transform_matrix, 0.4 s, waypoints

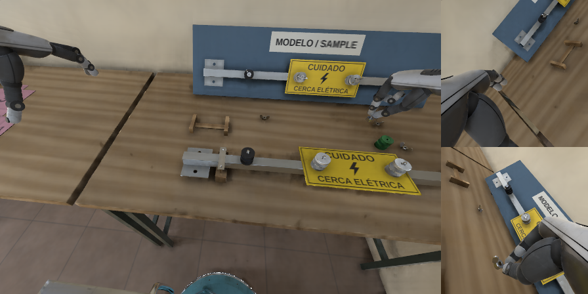R 560 -343 126, 12 12 -99, 75 64 17, 0, tips 15 40 124, 17 52 126, 6 44 63. L 432 341 212, -1 0 -100, -97 26 1, 96, tips 15 33 110, 21 -126 110, 4 -126 112. Base. Head 6 51. Camera 178 8 413, 62 6 -78, 10 -99 0
right matrix: -0.652 0.749 0.122 0.560 0.758 0.641 0.119 -0.343 0.011 0.170 -0.985 0.126; gripper: 0.000; thumb: 0.015 0.040 0.124; index: 0.017 0.052 0.126; middle: 0.006 0.044 0.063
left matrix: -0.262 -0.965 -0.005 0.432 -0.965 0.262 0.000 0.341 0.002 0.005 -1.000 0.212; gripper: 0.096; thumb: 0.015 0.033 0.110; index: 0.021 -0.126 0.110; middle: 0.004 -0.126 0.112
base: 0.000 0.000 0.000
head: 0.104 0.895

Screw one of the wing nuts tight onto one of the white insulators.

right matrix: -0.924 0.381 0.040 0.459 0.381 0.904 0.192 -0.368 0.037 0.193 -0.980 0.136; thumb: 0.017 0.054 0.118; index: 0.020 0.039 0.120; middle: 0.006 0.043 0.064
left matrix: -0.258 -0.966 -0.003 0.432 -0.966 0.258 -0.002 0.341 0.002 0.002 -1.000 0.212; middle: 0.004 -0.127 0.111
base: 0.000 -0.001 0.000
head: 0.106 0.895
